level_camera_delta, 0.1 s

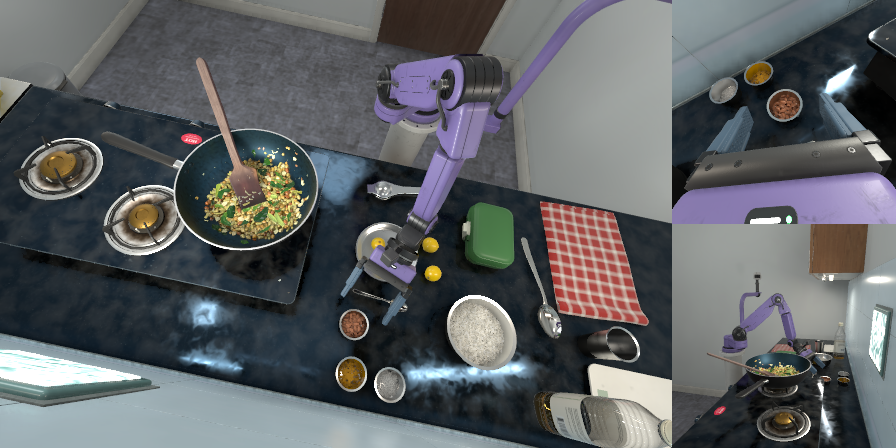R 129 670 120, -45 57 -68, -83 1 56, 94. Camera 754, 8 91 42, 100 -9 0

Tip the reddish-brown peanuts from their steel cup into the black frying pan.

R499501499500500500500
